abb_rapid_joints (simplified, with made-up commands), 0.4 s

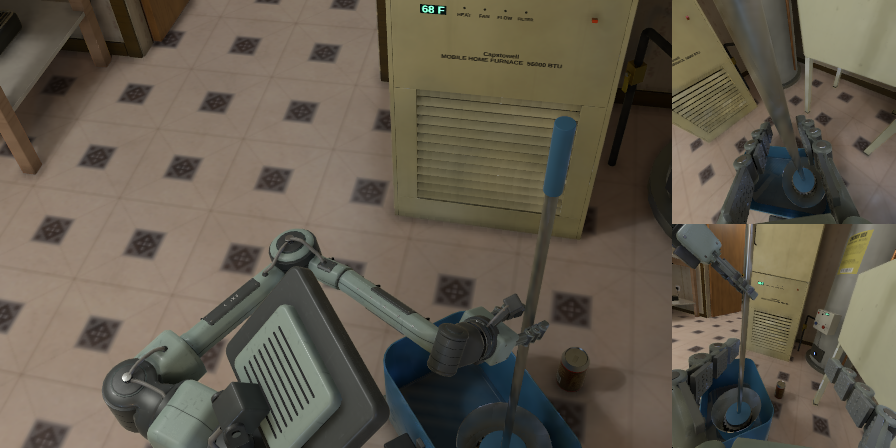R joints -25 25 71 117 115 -76 128, 370 -482 682, 89 44 -7, 44 -90 -2, 116. L joints 91 -12 -79 96 -144 95 81, 520 -268 737, 78 -27 -57, -33 -94 0, 38. Torso joints 47. Camera -236 -427 1898, 53 37 -76, 49 -87 -9
T_ROB_R: MoveAbsJ [-25.1,24.7,70.5,116.6,115.0,-76.3,127.8], v10, fine, tool0;
T_ROB_R: g_MoveTo 116.0;
T_ROB_L: MoveAbsJ [90.7,-12.1,-79.2,96.1,-143.9,95.1,80.6], v10, fine, tool0;
T_ROB_L: g_MoveTo 38.2;
Set_torso [46.6];

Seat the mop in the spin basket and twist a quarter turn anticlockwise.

T_ROB_R: MoveAbsJ [-25.2,25.2,70.7,116.8,115.1,-76.2,128.4], v10, fine, tool0;
T_ROB_L: MoveAbsJ [101.3,-9.2,-83.4,106.9,-133.1,96.8,93.1], v200, fine, tool0;
T_ROB_L: g_MoveTo 97.7;
Set_torso [41.8];
